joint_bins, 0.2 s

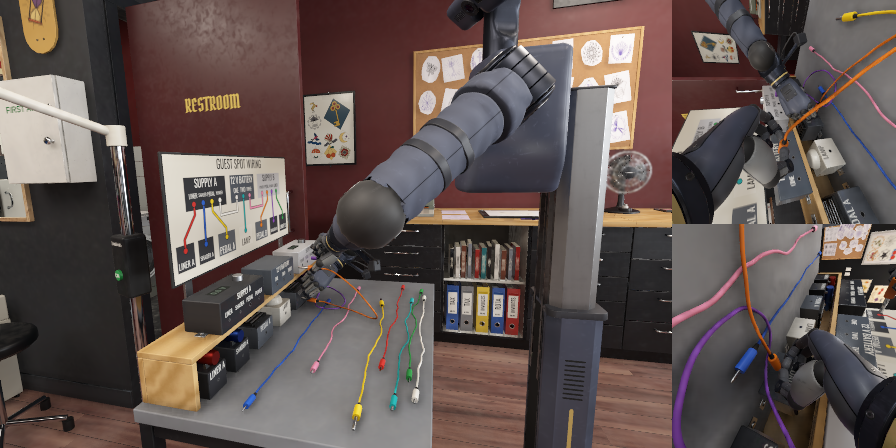R joints 43 38 -87 77 6 -6 -11, 571 -138 29, 73 -6 -68, 2 100 -7, 0, tips 18 38 106, 20 49 104, 7 44 70, -10 41 62, -22 40 57. L joints 48 37 -88 109 1 -30 2, 494 3 162, 73 -7 -68, 2 100 -9, 3, tips 17 -34 106, 18 -59 108, 6 -45 62, -10 -43 56, -22 -41 51. Torso joints 853. Base. Camera 194 898 435, 25 -96 -16, -97 -25 -3

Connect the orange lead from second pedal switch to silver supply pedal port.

144 124 107 135 134 100 124 0 128 128 128 128 128 128 128 128 128 128 128 129 128 128 128 128 128 128 128 128 127 128 0 128 128 128 128 128 128 128 128 128 128 128 128 128 128 128 128 128 128 128
